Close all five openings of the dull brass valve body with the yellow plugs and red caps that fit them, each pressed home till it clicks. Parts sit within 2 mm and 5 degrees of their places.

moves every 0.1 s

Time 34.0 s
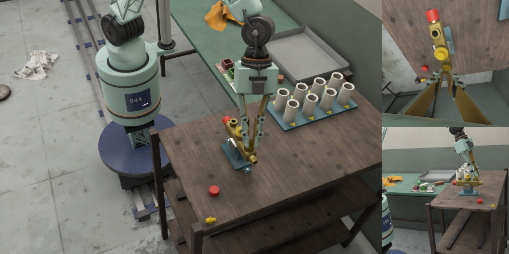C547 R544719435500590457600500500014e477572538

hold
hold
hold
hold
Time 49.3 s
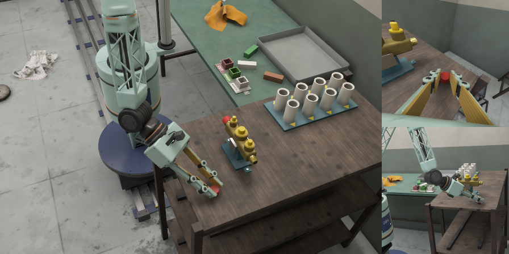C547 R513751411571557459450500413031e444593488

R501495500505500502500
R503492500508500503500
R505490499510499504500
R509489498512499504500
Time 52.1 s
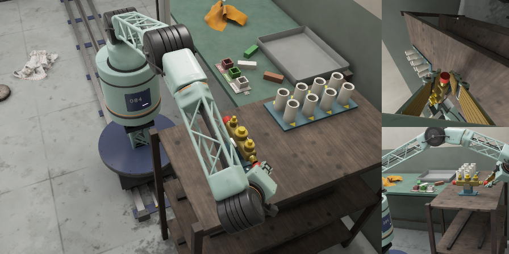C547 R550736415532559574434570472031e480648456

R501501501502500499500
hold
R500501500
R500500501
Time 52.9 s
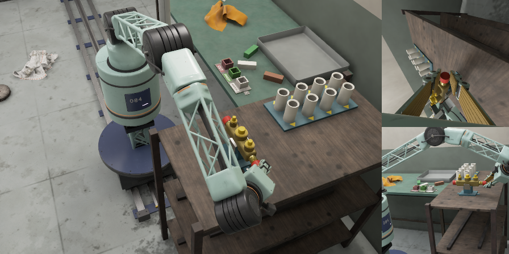C547 R550736418533557575435571474031e480647456

R496499510499500501500
R496500511
R496500510
R496500509
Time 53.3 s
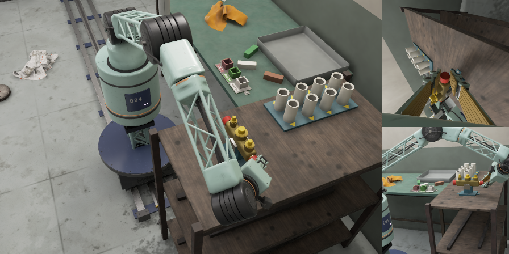C547 R548736422533558574435571473031e479641459

R496501508
R496501510
R496501510
R496501510
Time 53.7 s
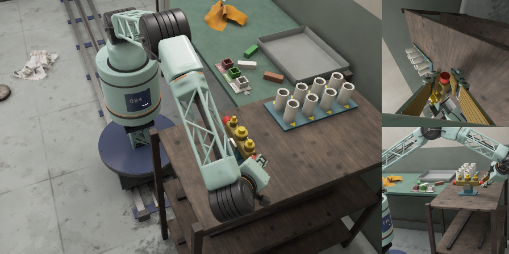C547 R548736422534559574435571473031e478638460

R496501510
hold
hold
R499501504
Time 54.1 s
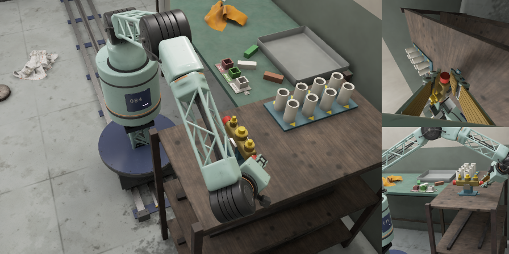C547 R548736422533559574435571473031e478639460

R501501499
R501501499
R501501499
hold
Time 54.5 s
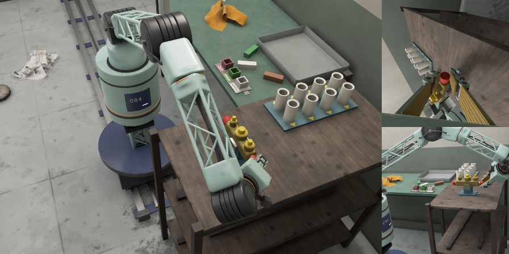C547 R548736422532558575435571473031e479641459

hold
R500500500500500500500
hold
hold
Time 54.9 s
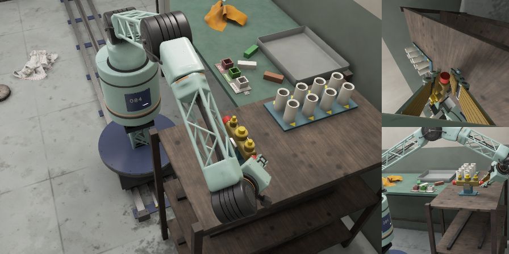C547 R548736422532559574435571473031e479640459

hold
R500500500
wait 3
R500500500500500500523
hold
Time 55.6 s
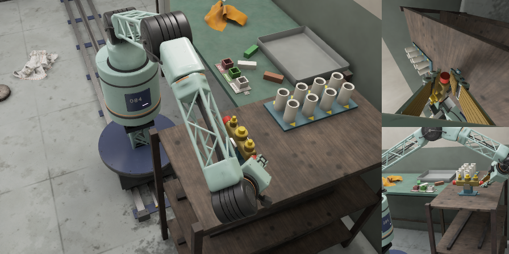C547 R548736422532559574435571472031e479640459

hold
hold
hold
hold
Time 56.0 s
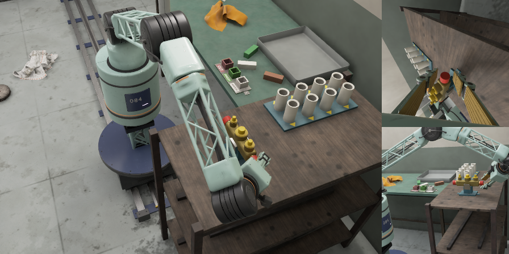C547 R548736422532559574435571473055e479640459

R499499499
R496494495501500500500
R493487491
R492475488
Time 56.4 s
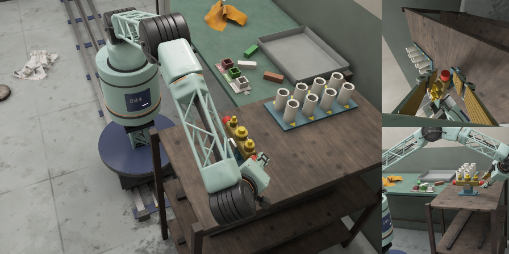C547 R546732419532558575435571473055e478641459

R494462488
R504452493
R515451503
R523461521501500500500
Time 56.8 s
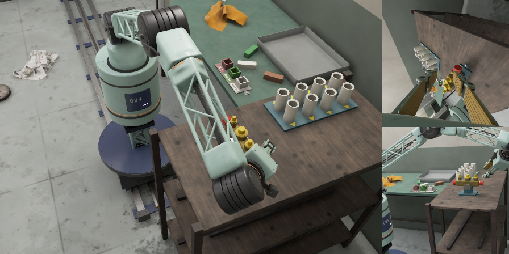C547 R549713418532559574434570473055e477637460

R523475534
R516491539
R506501533
R500504523
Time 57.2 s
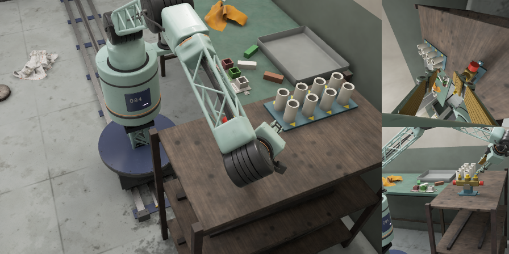C547 R554710433532558575435571474055e480624470

R499501514
R499500506
hold
R500500500
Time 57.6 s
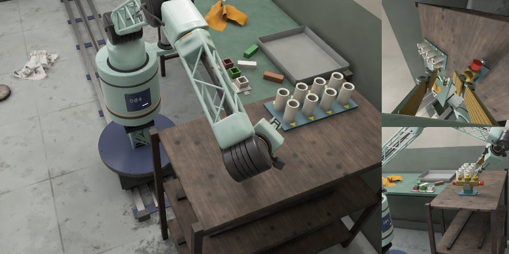C547 R554710435532558575435571474055e480621472

hold
R499500501500500500475
R498500502498499499500
R497498505495498498500
R496496509490497497500
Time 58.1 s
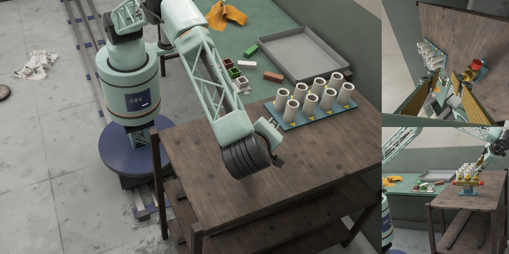C547 R553710436532559574436571471036e479619474

R494495513487496496500
R493493516484495495500
R492492517482494494500
R492490518481493494500
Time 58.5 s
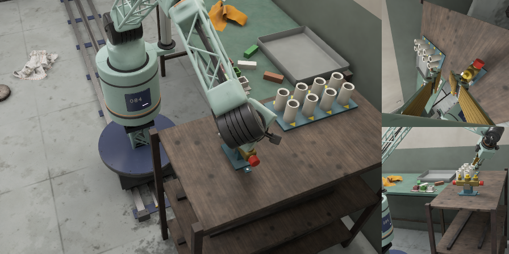C547 R551708442533570563444568453030e475603487

R492491517481493495500
R492492517482494495500
R490493517482494495500
R488494517482494494500
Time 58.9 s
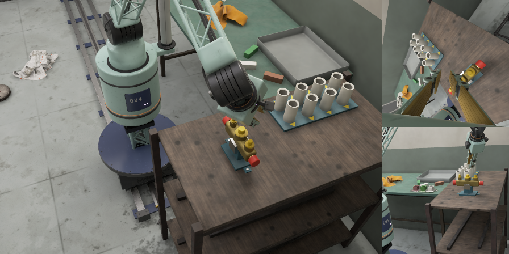C547 R547705450536581546456558432030e468586505

R488495517482494494500
R487496516482494495500
R486498515482494495500
R485500514482494495500
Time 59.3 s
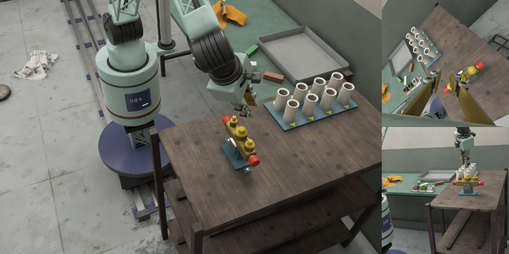C547 R543704456540587530466545417030e460572524

R484503513482494495500
R484505511482494495500
R484507509483494494500
R485509507483494494500
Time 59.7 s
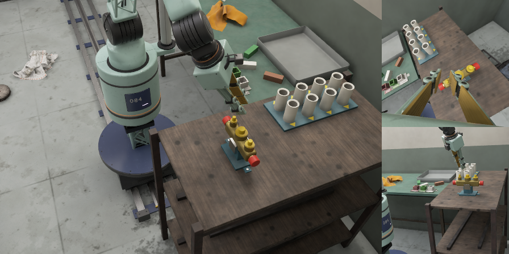C547 R535706461547588509478522405030e451564539

R487511506484494495500
R490511504487495496500
R493510502490497497500
R497508500493498499500
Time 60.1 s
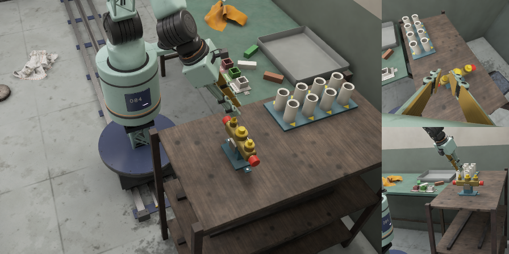C547 R531710463554584496486504401030e446561546

R499504501496499500500
hold
R500500500
hold
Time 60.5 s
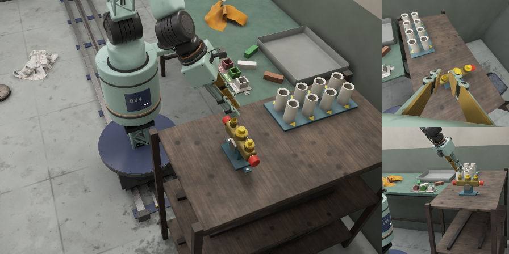C547 R531711463554584493487500401030e446561547

hold
R502505500
R503510500
R505514499
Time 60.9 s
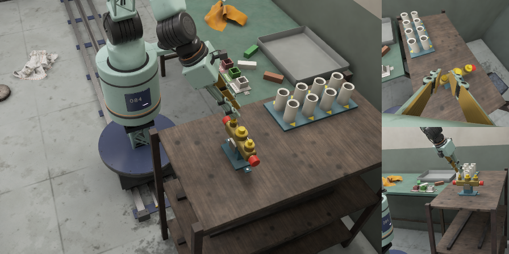C547 R531714463554584493487500401030e447561546

R505514499
R504513499
R502510500
R501505501
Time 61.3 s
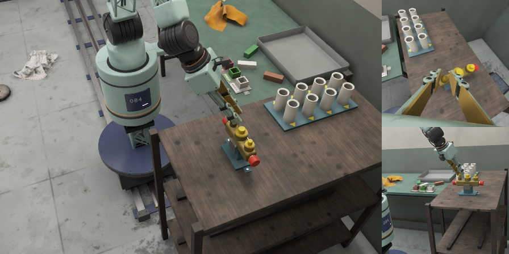C547 R533719463554584493487500401030e450563542

hold
hold
R500500500500500500470
R500500500
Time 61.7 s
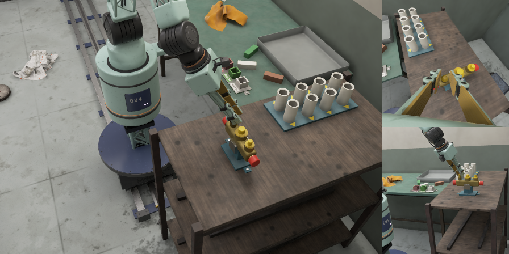C547 R533719463554584493487500401026e450563541

hold
hold
hold
hold
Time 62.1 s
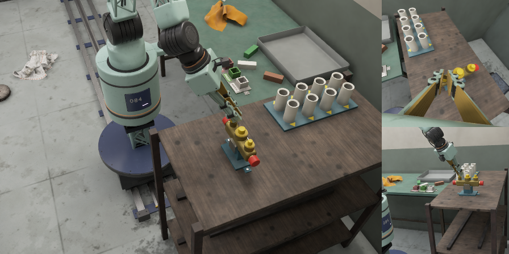C547 R533719463554584493487500401011e450563541

hold
hold
R500497500
R500494500
R500490500
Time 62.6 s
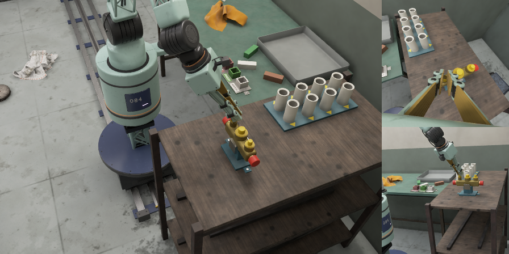C547 R533718463554584493487501401011e450563542

R500488500
R500490500
R500493500
R500496500
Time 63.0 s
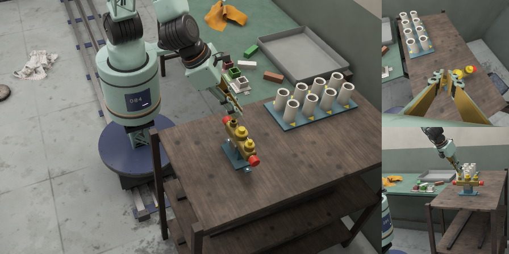C547 R533714463554584493487500401011e448562545

hold
hold
hold
R500504499
R500507499500500499500
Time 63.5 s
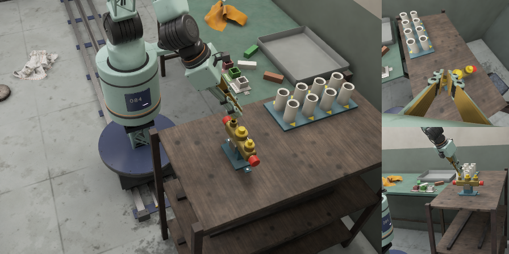C547 R533715463554584493487500401011e448562545

R500509499
R499508500
R499509500
R500510500
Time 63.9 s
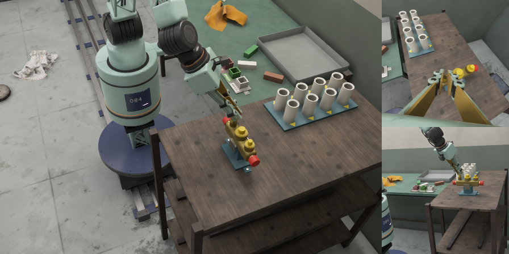C547 R533718463555583493487501401011e449563542

R500513500
R500514500
R500514500
R500516500
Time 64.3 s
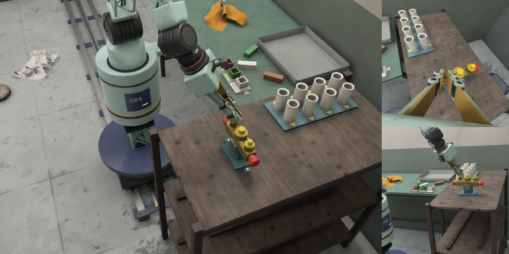C547 R533720463555583493487501401011e450563540

hold
hold
R501508500
R501501500
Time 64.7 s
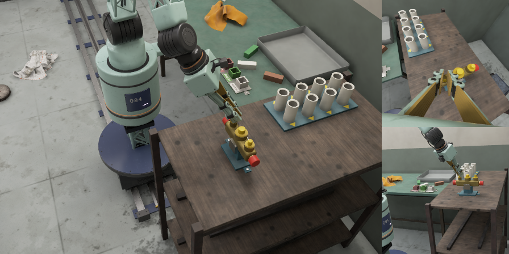C547 R533720463555583493487501401011e450563541

R500499500
hold
hold
R500499500500500500524
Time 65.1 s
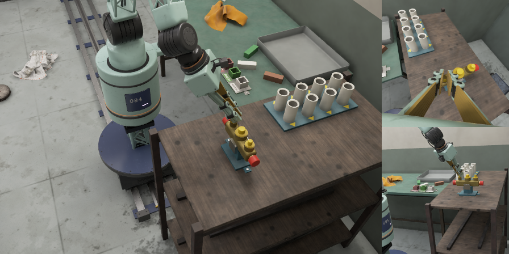C547 R533720463555583493487500401011e450563541

hold
hold
hold
hold
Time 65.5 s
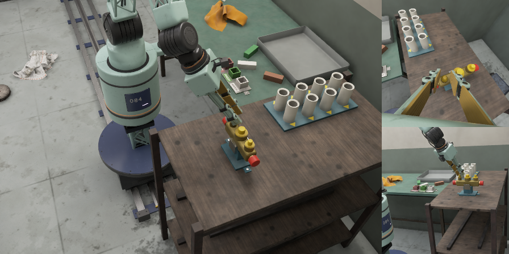C547 R533719463555583493487501401035e450563541

hold
R499499500
R498494500
R496487500
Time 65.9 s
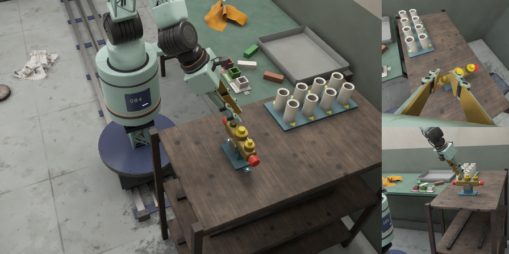C547 R533718463555583493487501401035e449563542

R494475501
R492466501
R491458501
R491456500
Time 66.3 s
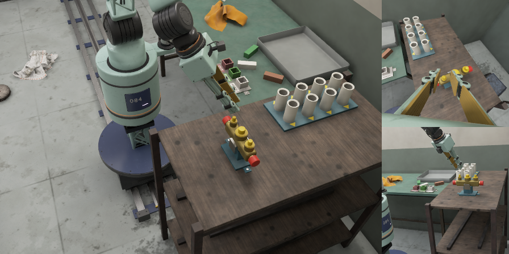C547 R530705463555583493487500401035e444559551

R492461501
R494469501
R496479501
R498487500
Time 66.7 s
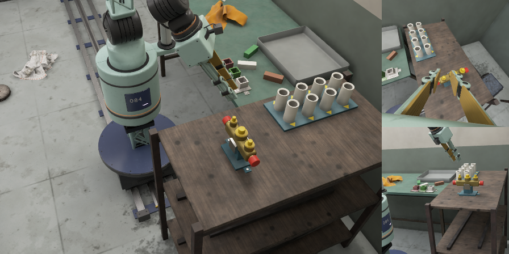C547 R527691464554584493487500401035e439557559

hold
hold
hold
hold
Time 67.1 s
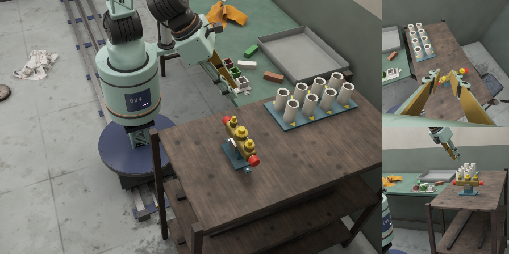C547 R527690464555584493487501401035e438557560

hold
hold
hold
hold
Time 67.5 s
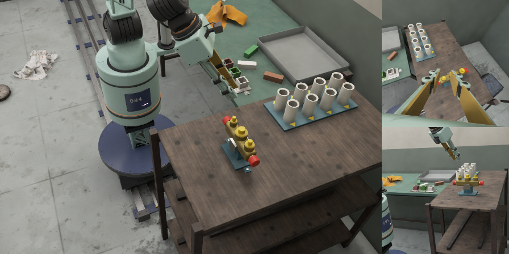C547 R527690464555583493487501401035e438557560

hold
hold
hold
hold
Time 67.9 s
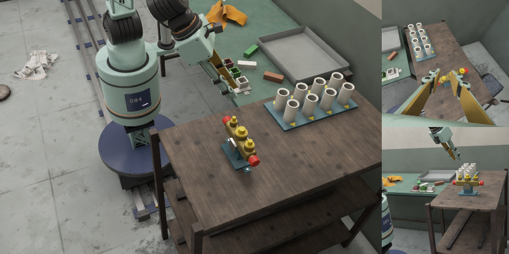C547 R527690464555583493487501401035e438557560

done
